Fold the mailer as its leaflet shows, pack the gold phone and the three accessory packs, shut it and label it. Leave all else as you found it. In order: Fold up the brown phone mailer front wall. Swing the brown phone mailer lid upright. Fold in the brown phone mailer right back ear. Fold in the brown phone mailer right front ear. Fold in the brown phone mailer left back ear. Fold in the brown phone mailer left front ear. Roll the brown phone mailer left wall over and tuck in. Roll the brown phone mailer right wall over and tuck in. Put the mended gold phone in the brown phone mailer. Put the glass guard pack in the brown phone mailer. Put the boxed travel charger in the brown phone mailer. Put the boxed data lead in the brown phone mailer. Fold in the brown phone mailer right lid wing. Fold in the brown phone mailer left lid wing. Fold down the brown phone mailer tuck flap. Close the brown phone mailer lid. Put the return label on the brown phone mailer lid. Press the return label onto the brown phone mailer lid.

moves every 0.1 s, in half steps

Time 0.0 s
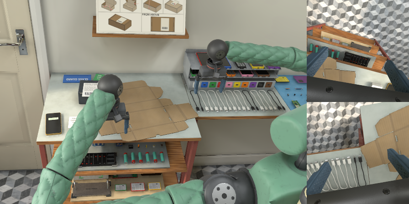C538 R578724557500600500402500482110e704685562 L473729485500600500402500482110e435729379

R503498497 L501496499
B498503501
B494509505
R500496497 L501498496 B489518509
B483527514
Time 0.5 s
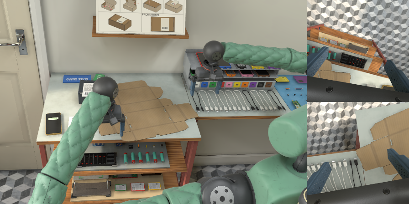C538 R572724552500600500402500480110e698684560 L468728479500600500402500480110e432729373

B478536518
B473542521
B471546523
B469549525
B469550525
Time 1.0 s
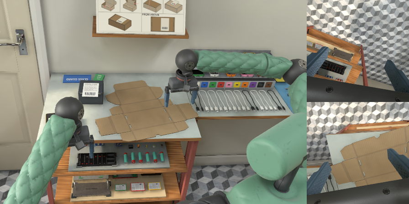C538 R540724528500600500404500472110e668684547 L443729446501600500404501472110e417729341

B469549525
B471546523
B475539520
B480532517
B484524513
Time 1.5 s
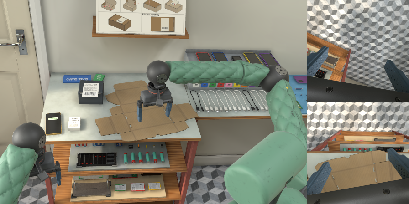C538 R515724506501600500406501466110e639685532 L424729418501600500406501466110e403728308

B491515508
hold
hold
hold
hold
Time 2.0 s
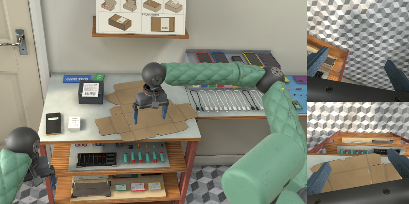C538 R511724502500600500406500465110e634685529 L421729413500600500407500464110e401728301

hold
hold
hold
hold
hold
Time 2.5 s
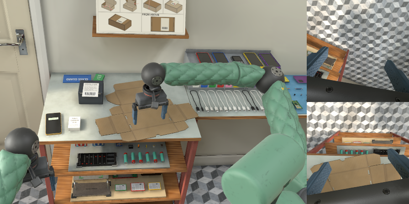C538 R511724502500600500406500465110e633685529 L420729412501600500407501464110e401729301

hold
hold
R503492497 L501492499
R503484500e492492500 L501482499e499484504
R503470500e490476502 L504470498e499468501
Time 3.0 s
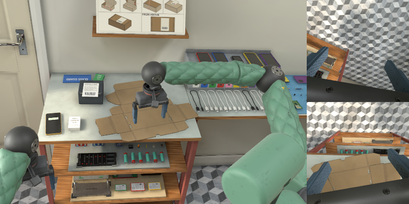C538 R511723502500600500406500465110e633684529 L420727412501600500407501464110e401728301

R504458498e490464502 L504458498e499454501
R503448497e490458502 L504446498e497450506
R503440497e490454499 L503438500e495448509
R501442499e490456499 L503442500e496450507
R503456500e490464502 L503456497e499456504
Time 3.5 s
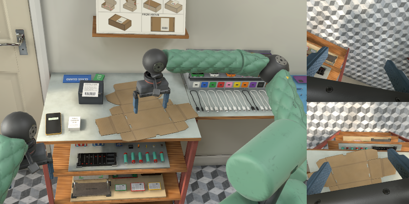C538 R511709502500600500406500465110e633671529 L420714412501600500407501464110e401716302

R503456500e490464502 L503456497e499454501
R503452500e490460502 L503452500e499452504
R503452497e490460502 L503450500e499452504
R503450497e490458502 L504448498e499450504
R504450498e492458500 L504450498e499450501
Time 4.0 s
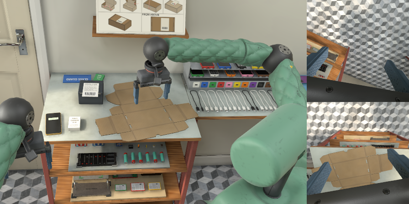C538 R511697502500600500406500465110e633660529 L420702412501600500407501464110e401704302

R504454498e492460500 L504454498e499452501
R503456500e490462502 L503454500e499454504
R501454499e489460501 L501452499e499452504
R501452499e489462501 L501452499e499452504
R503460497e490466502 L504460498e499458501
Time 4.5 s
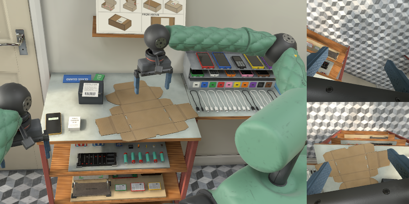C538 R511686502500600500406500465110e633648529 L420690412501600500407501464110e401693302

R504474498e492474503 L504474498e500464500
R504488498 L504486498
hold
hold
hold
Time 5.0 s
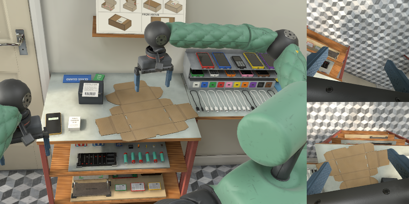C538 R511684502500600500406500465110e633644529 L420689412501600500407501464110e401689301

hold
R510504504500500503494 L483516509522498493497
R516512509502500504488 L463538523546494488493
R519518512502500504500 L449554529559492483500
R516514512503500506494 L449552532560494484497
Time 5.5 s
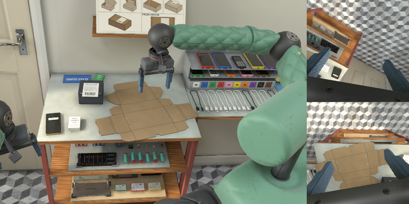C538 R513687504498600501407498465092e637646530 L413697417509595530409520464100e408700291

R518518513 L449552538561494483500e558578433
R519520515502500504491 L453550543561496483496e555574445
R522522517502500507500 L459546552561498483500e549572461
R525526520502500507490 L463544561563498481495e541574478
R528528523503500508500 L473538575561502480500
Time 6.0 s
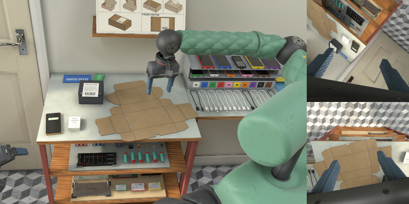C538 R518693508493600503407494464073e645651531 L401710431522564574416550481091e421719278

R527530521503500508490 L480534587561506480494
R525528520502500507500 L496522596554510482500
R524526519502500507490 L509512603546514485496e470524557
R524524519502500507500 L522502604538516488500e455500567
R523524516502500507500 L532496596526516492500e447478571
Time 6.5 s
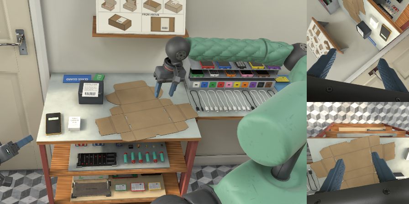C538 R523701513487599504407489464053e655658532 L401715454537528589423563512081e418730288

R522522514502500507490 L536490589519514493496e448476572
R522520514503500506500 L538486583515514495500e447464571
R519520515503500506500 L540486574513514498500e448456569
R519520515503500506490 L537488566508512500497e452452567
R518518513502500504500 L535488556504510501500e456444560
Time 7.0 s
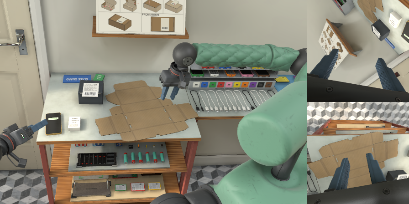C538 R528708518481598507408485464033e663663531 L411713477549515586428563530074e406721305

R518516510500502506500 L532488548501510501500e463450556
R518514510500502506500 L530488541501508501500e470464554
R518514510502500504490 L527488538501506501500e476476551
R516516509502498504500 L529490534501506501500e481494550
R515516511502500504500 L529488534500508500497e489522554
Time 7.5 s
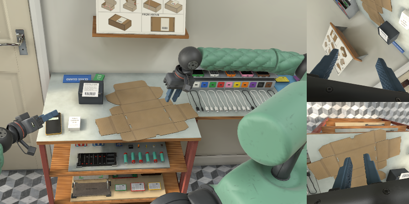C538 R532712521477597507409482464023e669667530 L419711488555515582430562536074e399712316

R515514511502500504500 L529490534499508501500e496548558
R516514512502500504492 L530488538497508503500e501566571
R519520515503500506500 L539490546497508503500e507584585
R522524517502500507493 L547488556496508504495e512594603
R525526517502500507500 L557486565495510506500e520602624
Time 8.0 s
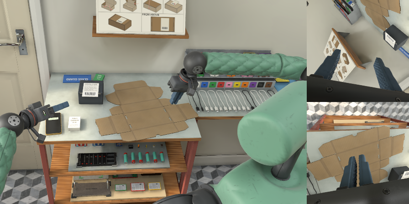C538 R536718525473596509409478464006e676671529 L428709501561519577431561540066e400728333

R526526519502500507494 L566486576490512508496e527600646
R525526520503500508500 L576488583488512511500e530584657
R525528520503500508500 L584490589484510512500e523548656
R524526519503500508500 L591494590481508515500
R525524517502500507500 L596498590475506518500
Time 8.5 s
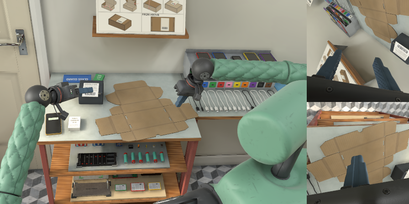C538 R542726531467594511411473463000e686678526 L449707524565536567429559538062e405742370

R525528517502500507500 L599508584471502520500
R525528520503500508500 L604518578467496524500
R527530521503500508500 L604530573465492527500
R527530521503500508500e528520487 L601538564460488529500
R526528519503500508500 L597548553458482532500
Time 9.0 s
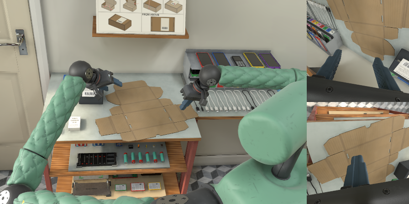C538 R548734537460591513413468462000e695683522 L475715544550568553415550516062e409733404

R522524517 L597558545456476536500
R518518513502502504500 L595564538455472538500
R515518511502500504500 L592578532452468541500
R515516511503500506500 L592584527450464544500
R516516512503500506500 L580576519455466540500
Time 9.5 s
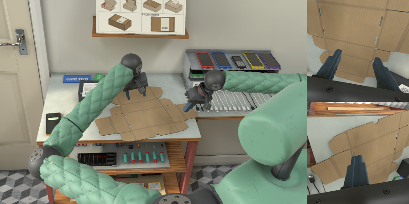C538 R553740541456589515415465462000e702687519 L500735554509596525404515475062e425724437

R513516509502500504500 L566564511465472533500
R509508505 L534536504480484519500
hold
hold
R497496494 L498496496
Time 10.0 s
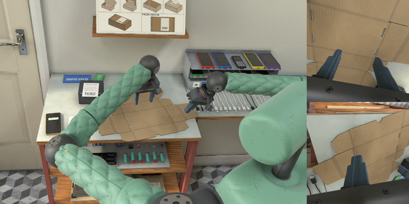C538 R554742542455588515415464462000e704689518 L506742555495599513406500465062e435721450

hold
hold
L501496499
R498496496
hold
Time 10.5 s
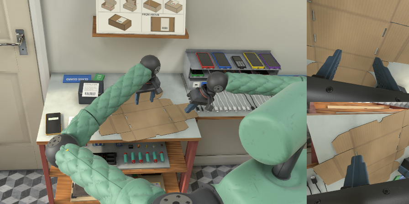C538 R555742542455588515415463462000e704689517 L506742555495599513406500465062e436721450

L500496497
hold
hold
R501508482507502504500 L500518497500500503500
R501524457516504509500 L497550497499500504500
R503538438523504513500 L497580500498500509500
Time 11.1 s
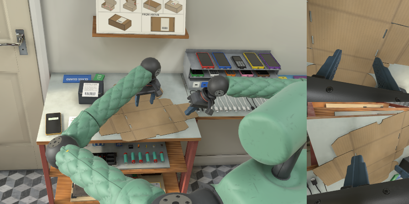C538 R555744538453586520416463461000e706691516 L506747555493599513406498465062e436723450

R504544430525506514500 L497592500496500510500
R504548428526506516500 L499586499498500509500
R502548426526506516500 L497562500497500506500
R502544429525504514500e505564486 L496540499e511514502
R502542432525504514500e502564486 L497528497e507508501
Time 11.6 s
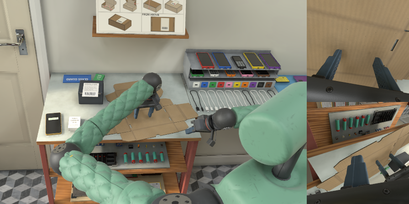C538 R556757520444572541419461457000e711705511 L506766556487599510407491465062e439730449

R502530448520504510500 L501522490
L506514481
L512512463
R497498500 L517512445
L522512437
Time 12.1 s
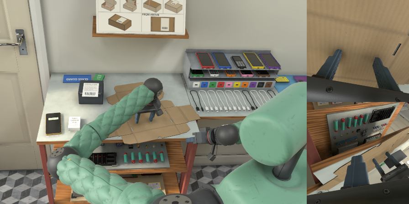C538 R556761514442565548420461455000e711712510 L508768550488599511407493464062e437733445

L524514432
L519514447
L508514470
L502518489497502497500
L497524500502502489500
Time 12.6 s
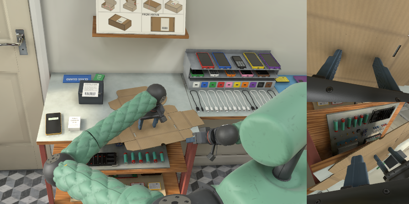C538 R556761514442566548420461455000e711712510 L512768541490599512407495464061e434736441

L496526502502502489500
L494524503501502496500
L496522502
hold
hold
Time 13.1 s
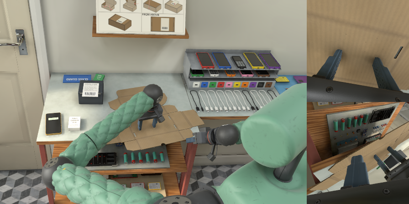C538 R556761514442566548420461455000e711712510 L512769541495599513406500465061e434738439

L496522502
Le501504499
R497496497
hold
hold
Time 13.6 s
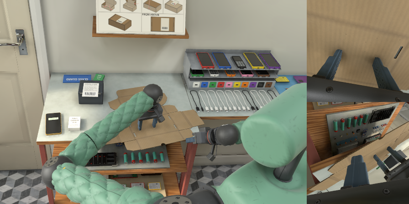C538 R556761514442566548420461455000e710712510 L512769541495599513406500465061e433737440

R497502500
R492528506
R484556512500498500500
R471564523e472534507
R462550530e461524516
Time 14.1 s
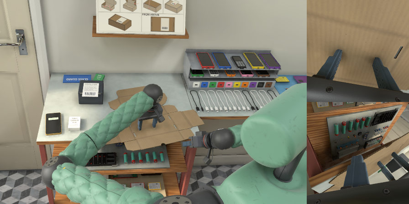C538 R552770517441566547420461454000e707717510 L512769541495599512406500465061e433737440

R463524529
R473496521499500501500
R482462516493498502500
R490442518487496499500
R486436530474492493500e490424526
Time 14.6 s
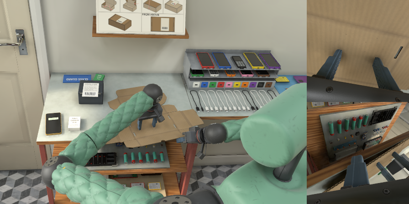C538 R547768523440568543421459455000e703715514 L511769541495599513406500465061e433737440

R482438541464490486500e478406534
R480448549458490484500e465418533
R479460553455490481500e459460528
R476476559464490486500e459492522
R474492568480494492500e456506519
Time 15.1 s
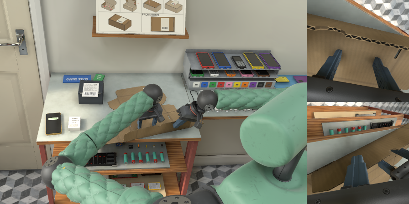C538 R542758535448585511419455462000e695700521 L511769542495599513407500464061e433737440

R480502552491498498500e465504514
R490502523
R506492484
R522482449
R542462436501500493500
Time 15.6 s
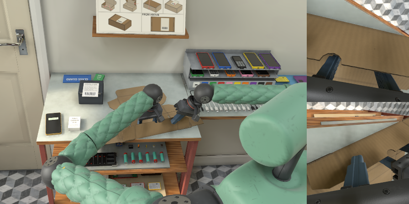C538 R541757537449586507419454464000e694700521 L511769542495599513407500465061e433737440

R560438443499500483500
R550436499498504479500e510448501
R525462568499506480500
R504486614501508484500
R493498626501508487500
